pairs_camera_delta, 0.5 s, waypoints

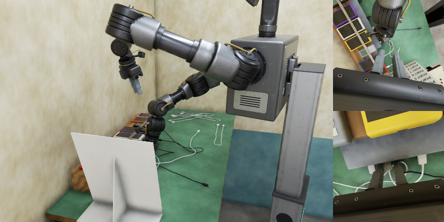R -111 245 1404, -29 87 39, 27 -32 91, 24. L -125 -88 1205, 26 84 48, 57 27 -78, 20. Base. Camera 732, 0 -94 -33

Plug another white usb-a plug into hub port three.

R: position x=+6 y=-48 z=-19 rotation rx=-0.2 ry=-0.6 rz=+0.2 | L: position x=+0 y=+0 z=+0 rotation rx=-0.2 ry=-0.4 rz=-0.2 | base forward=+0 left=+0 turn_left=+0.0
